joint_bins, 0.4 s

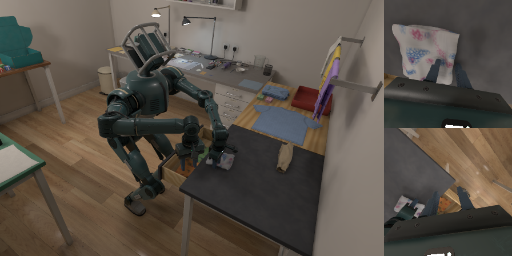R joints 117 51 -110 89 -73 91 70, 499 -299 917, 1 1 -100, -58 -82 -1, 44. L joints 89 -15 -100 37 93 -89 52, 542 -72 775, 0 12 -99, -1 -99 -12, 36. Torso joints 246. Base. Camera 827 -913 1592, -39 73 -57, 86 51 6

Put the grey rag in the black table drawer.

128 128 128 128 128 128 128 101 128 127 127 126 127 125 127 66 128 128 128 128
